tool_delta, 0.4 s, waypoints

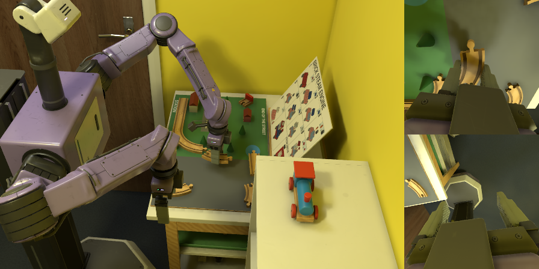R -99 890 755, 0 100 0, -11 0 -99, 94. L 46 1081 1136, 1 100 0, -29 0 -96, 40. Base. Camera 1882, 0 65 76, 100 1 0

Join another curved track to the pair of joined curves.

R500499500 L471417496500499433488
